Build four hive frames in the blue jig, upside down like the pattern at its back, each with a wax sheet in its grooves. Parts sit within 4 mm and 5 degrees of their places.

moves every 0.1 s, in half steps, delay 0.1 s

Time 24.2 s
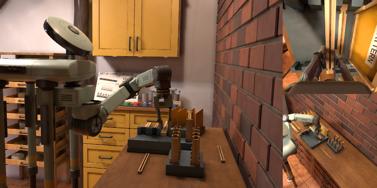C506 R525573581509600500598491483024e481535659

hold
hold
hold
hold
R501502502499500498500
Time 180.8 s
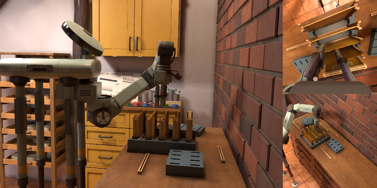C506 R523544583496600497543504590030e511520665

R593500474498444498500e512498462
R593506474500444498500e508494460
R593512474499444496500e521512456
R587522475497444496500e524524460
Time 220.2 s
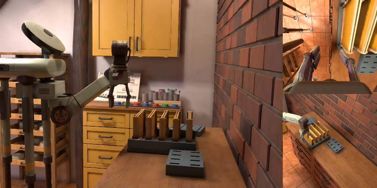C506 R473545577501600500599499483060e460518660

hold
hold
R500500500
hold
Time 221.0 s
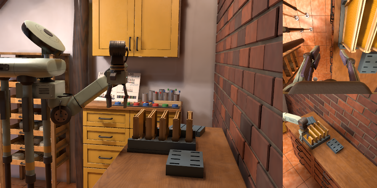C506 R471545576500600500599500484060e461518659

hold
hold
hold
hold
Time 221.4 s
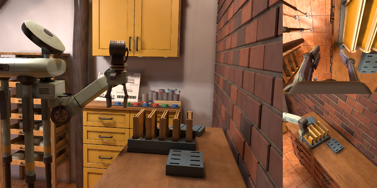C506 R471545576500600500599500484060e461518659

done
